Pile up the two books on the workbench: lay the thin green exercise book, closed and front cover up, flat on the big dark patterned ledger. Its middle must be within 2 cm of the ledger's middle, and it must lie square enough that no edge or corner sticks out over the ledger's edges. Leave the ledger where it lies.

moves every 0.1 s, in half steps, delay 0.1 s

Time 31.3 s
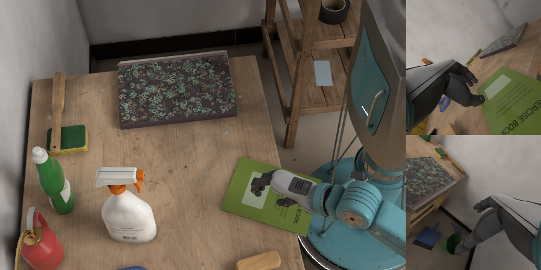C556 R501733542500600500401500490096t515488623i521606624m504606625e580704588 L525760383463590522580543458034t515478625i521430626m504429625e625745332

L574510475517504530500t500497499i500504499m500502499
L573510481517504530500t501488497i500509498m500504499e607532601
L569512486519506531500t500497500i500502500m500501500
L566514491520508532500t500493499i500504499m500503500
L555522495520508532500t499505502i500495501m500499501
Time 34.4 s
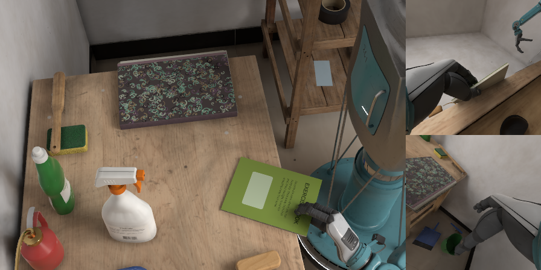C556 R501733542500600500401500490096t515488623i521606624m504606625e580704588 L543778382423528558522596483001t515462624i521446625m504445625e641773384

L500496500
L498480499
L496458500
L489432499
L481412498e505494476
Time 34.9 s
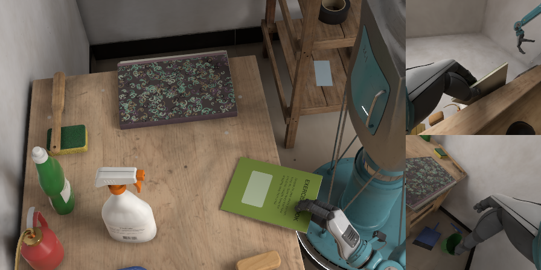C556 R501733542500600500401500490096t515488623i521606624m504606625e580704588 L543772382423528558522596484000t515461624i521446625m505446625e642773384

L471404502e497496465
L459404507e481500460
L442414519t504470485i498524488m500513493e462506458
L437432526e452508462
L458462518501498503500e466506478
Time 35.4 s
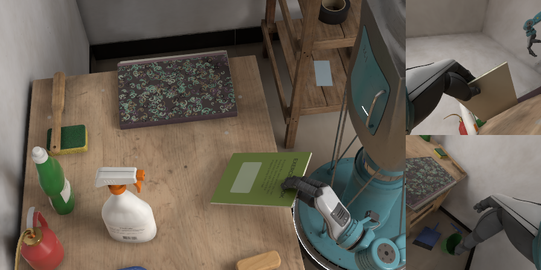C556 R501733542500600500401500490096t515488623i521606624m504606625e580704588 L534750384424529558523596483000t515459623i521445626m505445626e638773374

hold
hold
hold
hold
hold
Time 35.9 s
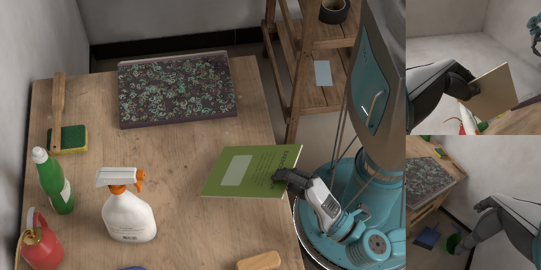C556 R501733542500600500401500490096t515488623i521606624m504606625e580704588 L528745386423528557522596483000t516459623i522445626m505445626e634773371

hold
Le505492485
Le509486471
L492498507t504472486i497525487m500514492e506484468
L465486532501496498500e482496476
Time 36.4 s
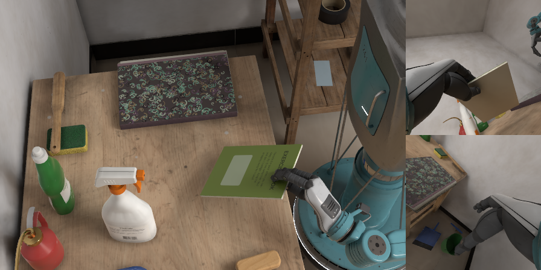C556 R501733542500600500401500490096t515488623i521606624m504606625e580704588 L528746386423528557522596484000t516459623i522445626m505445626e635772369

L440476558501490498500e458506480
L427472570504486497500e443508475
L428472572504486497500
L433472577504486497500
L440474585503486499500e402458412
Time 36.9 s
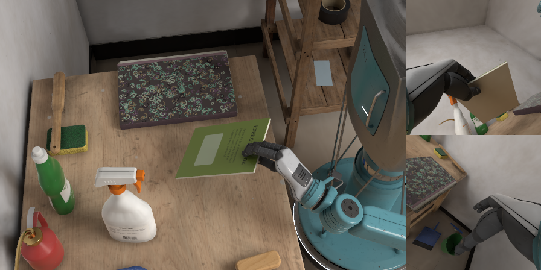C556 R501733542500600500401500490096t515488623i521606624m504606625e580704588 L512740401419529551526596488000t515459623i522445626m503445626e625772361

L449482589503484499500e385448415
L456492592504484497500e380468463
L461502597501482494500e391504524
L465502603501482494500e407528567
L466502605503484495500e420538595
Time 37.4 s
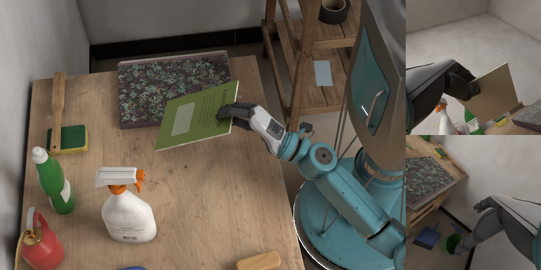C556 R501733542500600500401500490096t515488623i521606624m504606625e580704588 L500738425413530539530595494000t515459623i522445626m503445626e597765350

L466500605502484496500m502515491e432538612
L466500605502484496500
L468500605504484497500
L468500605504484497500
L467506602503484495500
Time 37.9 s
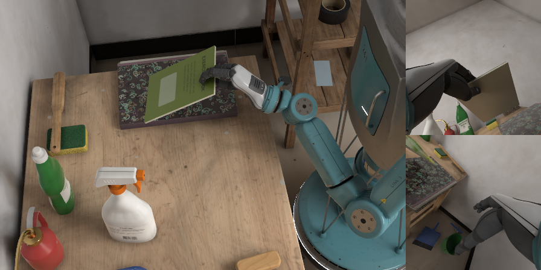C556 R501733542500600500401500490096t515488623i521606624m504606625e580704588 L490738451409533526534594501000t516459623i522445626m507445626e580774379

L469520594502486496500e469488603
L474536578502488496500e462478566
L482542551503492499500e460476528
L489538524e471482506
L495524506500498500500e486492496
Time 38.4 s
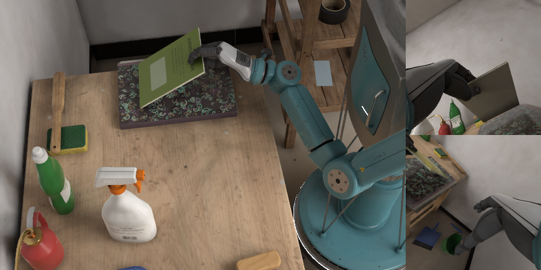C556 R501733542500600500401500490096t515488623i521606624m504606625e580704588 L484744470408535517536593507000t516459623i522445626m507445626e571771401

hold
hold
L500500500
hold
L502502501499500497500t501486495i498513495m499508496
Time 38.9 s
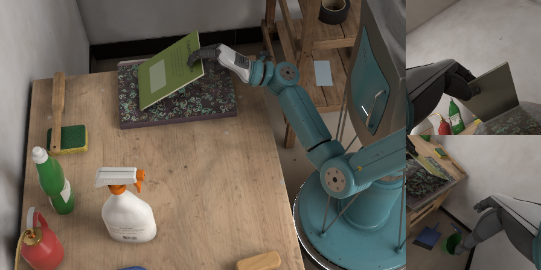C556 R501733542500600500401500490096t515488623i521606624m504606625e580704588 L483747471408535516536593507000t516459623i522445626m507445626e569769401

L504502502498502495500t500501500i500501500m500501500e493496492
L506506501495502491500i500499500m500499500e491494487
L509512500494502490500t500501500i500499500m500498500
L512518503493504488500t500501499i500498499m500498499e496498489
L514522504493504486500t500502499i500498499m501497499e498500490
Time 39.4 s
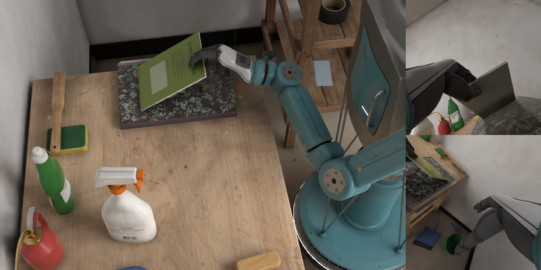C556 R501733542500600500401500490096t515488623i521606624m504606625e580704588 L485750471410541516543590503004t516462624i522443626m507443626e568769399

L510524502492502485500t500509500i500491499m500492499
L510526502492502485500t499517501i500487500m499487500
L509528504492504485500t499523500i499485500m498485500
L507528503492504485500t499520500m498490500
L505526503492504485500t500514499
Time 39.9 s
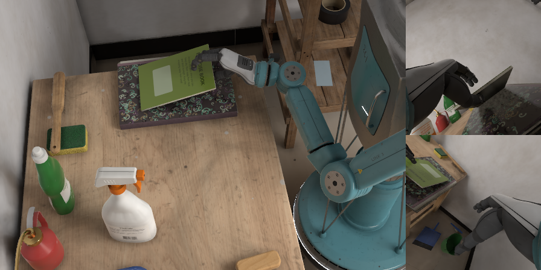C556 R501733542500600500401500490096t515488623i521606624m504606625e580704588 L488756472417553515553585496034t515479624i522430625m506430625e569769398

L503524504492502485500t500507500
L500522504493502488500t500501500
L498518504495502491500t500498500
L499512502496502494500t500495500
Lt500494501
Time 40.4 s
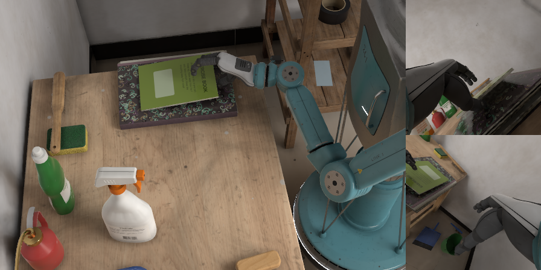C556 R501733542500600500401500490096t515488623i521606624m504606625e580704588 L489763473424563513562577489050t515490623i521425625m505425625e569769398

Lt500494501
L498500499t500495501
Lt500495500
Lt500496500
hold
Lt500498500
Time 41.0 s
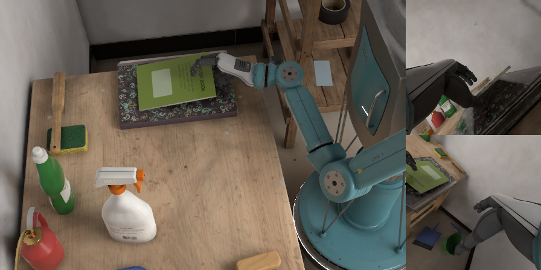C556 R501733542500600500401500490096t515488623i521606624m504606625e580704588 L488763473424564513563577489043t515483624i521425625m505425625e569769398

hold
L504500500501500494500
L508500502499500488500
L513500502497500483500
L518500500496500480500
L524500500496500480500
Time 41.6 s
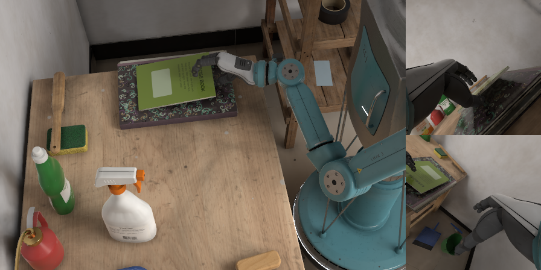C556 R501733542500600500401500490096t515488623i521606624m504606625e580704588 L490764473429569513568572488041t515482624i521425625m505425625e568769398

L529500500496500480500t499500500e494496504
L538490500496500485500e493496501
L547474500498500490500e490494498
L555456501499500493500e472480498
L556440502498500490500e448460502
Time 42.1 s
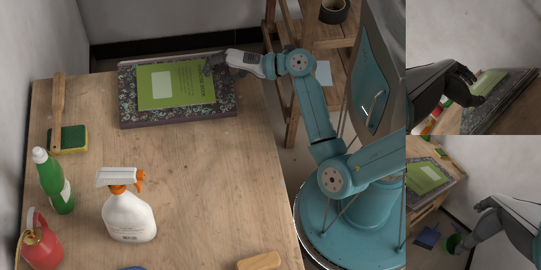C556 R501733542500600500401500490096t515488623i521606624m504606625e580704588 L499762473440579511578561486041t515481624i521425625m505425625e567768399

L560430504498500486500t501500500e432442512
L559426506497500483500e431432525
L559426506497500483500e456448546
L559426506497498483500e485470568
L545448503497498488500e501488558
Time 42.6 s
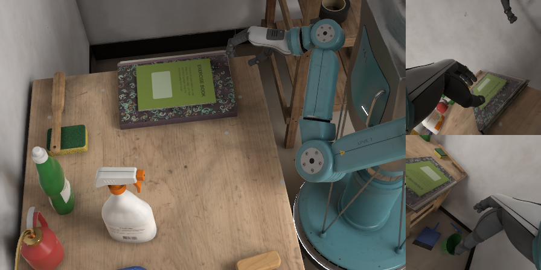C556 R501733542500600500401500490096t515488623i521606624m504606625e580704588 L513747473448585509583553485041t515481624i521425625m505425625e553755404

L519476502498500495500
L503496499
L498500499
hold
hold
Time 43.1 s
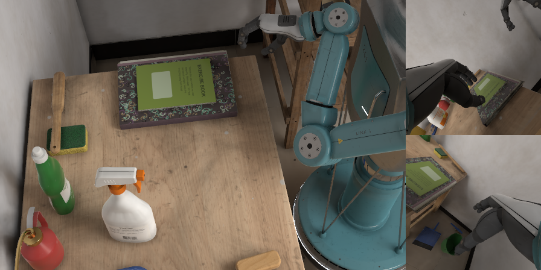C556 R501733542500600500401500490096t515488623i521606624m504606625e580704588 L521738474454588508587547484041t515481624i521425625m505425625e553754411

hold
hold
hold
hold
hold
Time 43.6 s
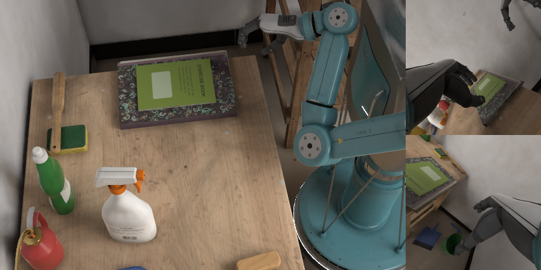C556 R501733542500600500401500490096t515488623i521606624m504606625e580704588 L521738474454588508587547484041t515481624i521425625m505425625e553754411

hold
hold
hold
hold
hold
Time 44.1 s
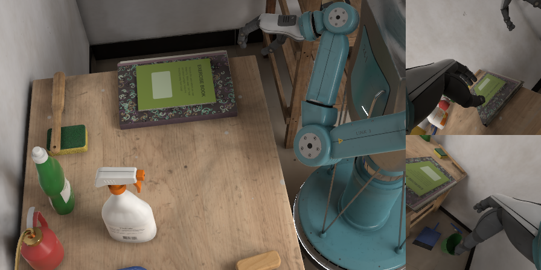C556 R501733542500600500401500490096t515488623i521606624m504606625e580704588 L521738474454588508587547484041t515481624i521425625m505425625e553754411

done
